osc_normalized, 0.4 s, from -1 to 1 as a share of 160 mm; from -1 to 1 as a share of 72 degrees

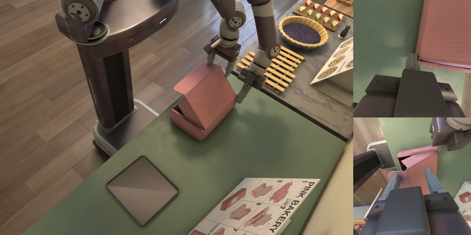R 414 98 182, -2 0 -100, 100 1 -2, 70. L 525 128 59, 3 -60 -80, -100 -3 -2, 0. Base. Camera 734 -598 876, -34 48 -81, 76 65 7

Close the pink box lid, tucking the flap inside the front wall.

[-0.113, -0.003, -0.075, -0.001, 0.001, 0.000, -0.03, 0.000, 0.000, 0.000, 0.000, 0.000, 0.000, 1.00, 0.000, 0.000, 0.000]
